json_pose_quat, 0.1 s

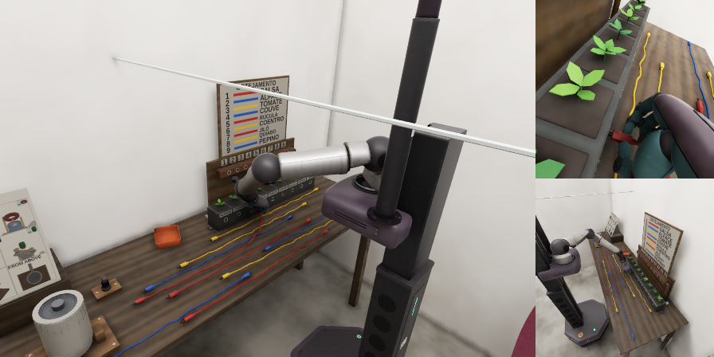R 601 31 34, 27 -2 -96, -7 -100 0, 1, tips 17 35 106, 19 57 108, 6 45 62, -10 42 56, -22 42 51. Base. Camera -372 907 834, 65 -63 -43, -69 -72 3
{"arm": {"position": [0.601, 0.031, 0.034], "rotation": [0.006, 0.990, -0.037, 0.137], "gripper": 0.001, "thumb": [0.017, 0.035, 0.106], "index": [0.019, 0.057, 0.108], "middle": [0.006, 0.045, 0.062], "ring": [-0.010, 0.042, 0.056], "little": [-0.022, 0.042, 0.051]}, "base": [0.000, 0.000, 0.000]}

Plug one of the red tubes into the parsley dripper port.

{"arm": {"position": [0.605, 0.031, 0.034], "gripper": 0.000, "thumb": [0.021, 0.056, 0.092], "index": [0.023, 0.036, 0.093], "ring": [-0.010, 0.042, 0.057]}}
